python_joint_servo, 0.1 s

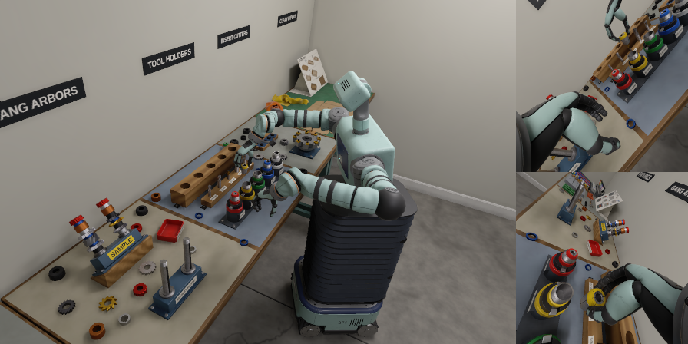R joints 87 37 -51 102 89 -103 82, 546 7 187, 0 0 -100, 90 44 0, 24, tips 13 20 104, 21 57 105, 6 56 105. L joints 89 107 -73 117 126 -56 9, 475 329 202, 0 -1 -100, -81 59 0, 40, tips 13 -13 105, 20 -66 105, 5 -66 106. Torso joints 183. Base. Camera 590 1303 1002, -7 -84 -55, -100 4 6
right.servo_j([1.526, 0.643, -0.896, 1.773, 1.546, -1.806, 1.439])
right.gripper.move(0.024)
right.move_thumb(0.013, 0.020, 0.104)
right.move_index(0.021, 0.057, 0.105)
right.move_middle(0.006, 0.056, 0.105)
left.servo_j([1.555, 1.867, -1.279, 2.049, 2.193, -0.985, 0.149])
left.gripper.move(0.040)
left.move_thumb(0.013, -0.013, 0.105)
left.move_index(0.020, -0.066, 0.105)
left.move_middle(0.005, -0.066, 0.106)
torso.move(0.183)
base.move(0.000, 0.000, 0.000)

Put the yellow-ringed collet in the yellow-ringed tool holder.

right.servo_j([1.543, 0.563, -0.913, 1.749, 1.531, -1.802, 1.441])
right.gripper.move(0.010)
right.move_thumb(0.015, 0.036, 0.100)
right.move_index(0.019, 0.047, 0.104)
right.move_middle(0.005, 0.050, 0.102)
left.servo_j([1.557, 1.866, -1.277, 2.050, 2.193, -0.988, 0.152])
